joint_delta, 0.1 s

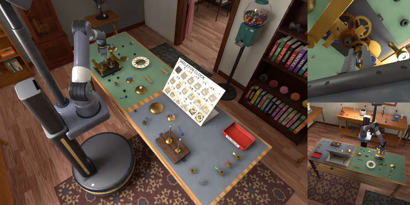R joints -50 54 67 0 59 76, 412 424 114, 0 0 -100, -44 -90 0, 17. Torso joints 577. Base. Camera -60 -873 1099, 39 51 -77, 79 -61 -1

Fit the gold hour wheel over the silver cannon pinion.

R500501499500501500510 B500500500
